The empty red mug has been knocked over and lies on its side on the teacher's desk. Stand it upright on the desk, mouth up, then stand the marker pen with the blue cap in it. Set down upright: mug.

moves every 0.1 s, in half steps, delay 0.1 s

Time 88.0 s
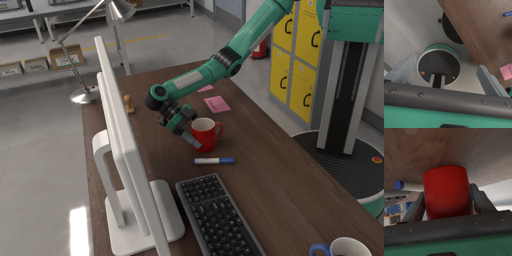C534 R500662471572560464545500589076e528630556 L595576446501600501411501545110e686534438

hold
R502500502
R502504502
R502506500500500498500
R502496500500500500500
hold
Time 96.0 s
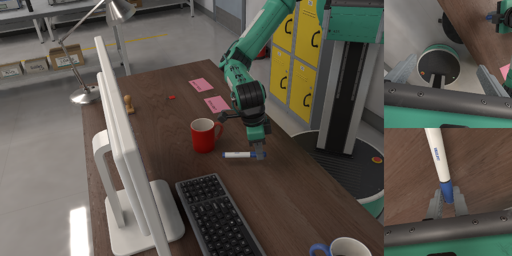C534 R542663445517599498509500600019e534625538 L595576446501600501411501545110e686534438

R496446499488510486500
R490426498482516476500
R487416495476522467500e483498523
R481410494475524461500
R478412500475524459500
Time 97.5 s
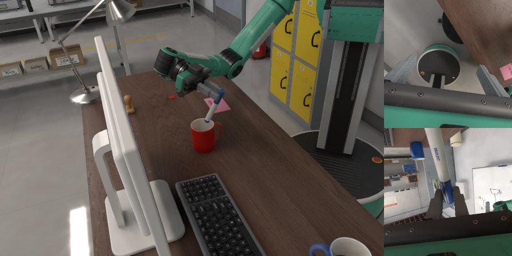C534 R512613458573524436565504576019e530633558 L595576446501600501411501545110e686534438

R467510534492504478500
R481514523496500489500
R494510511
R499502504500500500500
hold
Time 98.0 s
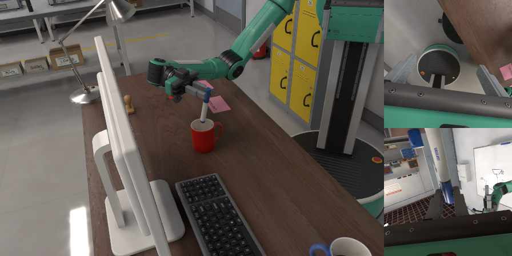C534 R505615465574509434567499575019e531636561 L595576446501600501411501545110e686534438

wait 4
R506496499
hold
R504498501
hold
hold
R501524504
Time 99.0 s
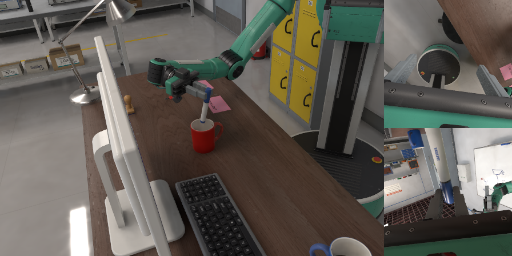C534 R505615465574510434567499575019e531636562 L595576446501600501411501545110e686534438

R501552506
R503574507
R503580505500500502500
R504574503
R504560501500500502500
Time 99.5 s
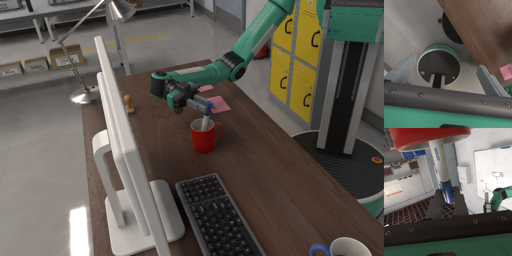C534 R505630466574510434567499575019e534639563 L595576446501600500411501545110e686534438

R504542501
R504522501
R502508500
hold
hold
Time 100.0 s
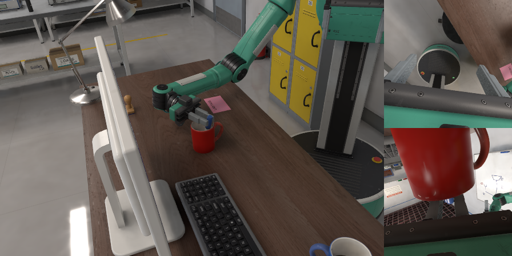C534 R505641466574510434567499575019e535640563 L595576446501600501411501545110e686534438

hold
R504496503500500500523
hold
hold
hold
R495488507
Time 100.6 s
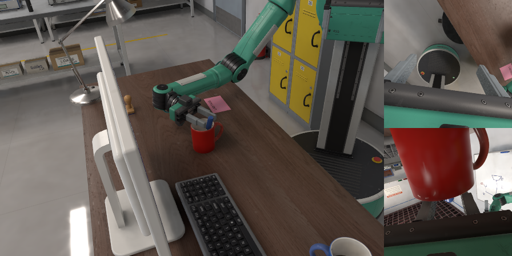C534 R505640466574510434567499575042e535640563 L595576446501600501411501545110e686534438

R477470522
R460450537
R450432548
R455428546
R462434538
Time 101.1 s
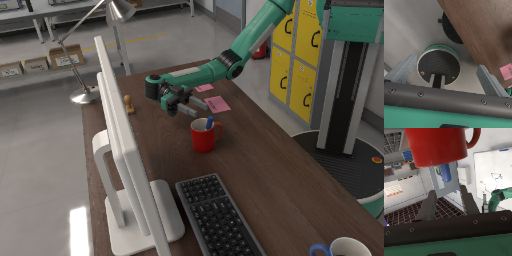C534 R497631473574510434567499574042e530636566 L595576446501600501411501545110e686534438

R477454524
R492478511
hold
hold
hold
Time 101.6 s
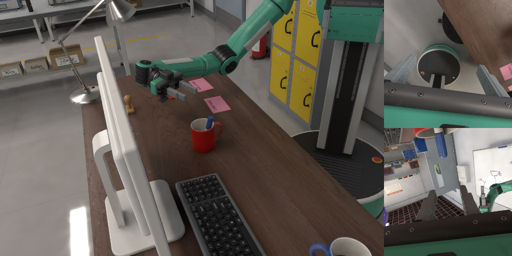C534 R491622478574510434567499575042e526632568 L595576446501600501411501545110e686534438

hold
hold
hold
hold
hold
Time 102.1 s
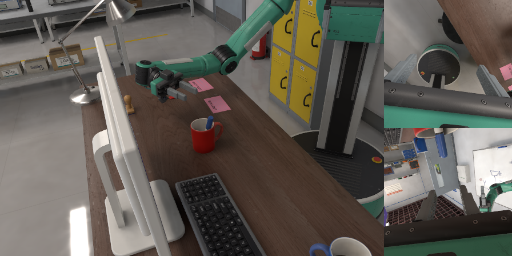C534 R491622478574510434567499575042e526632568 L595576446501600501411501545110e686534438

hold
hold
hold
hold
hold
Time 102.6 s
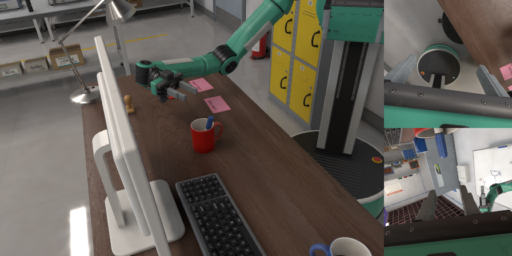C534 R491622478574510434567499575042e526632568 L595576446501600501411501545110e686534438

done
